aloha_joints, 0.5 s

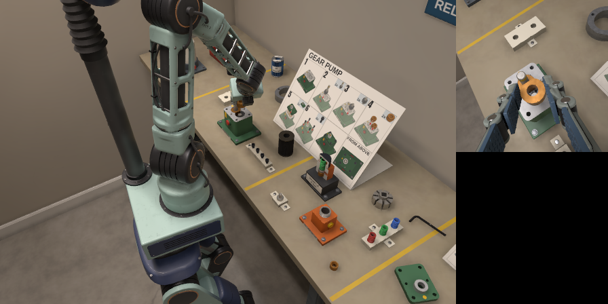R joints -46 7 -19 140 -96 -32 -123, 332 318 1024, 14 64 -76, 97 -23 -1, 35. Torso joints 382. Base. Camera -48 -648 1805, 22 67 -71, 93 -37 -6
[-0.808, 0.126, -0.332, 2.442, -1.676, -0.561, -2.147, 0.25, 0.382, 0.000, 0.000, 0.000]

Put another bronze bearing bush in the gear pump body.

[-0.814, 0.162, -0.312, 2.452, -1.566, -0.555, -2.229, 0.15, 0.382, 0.000, 0.000, 0.000]
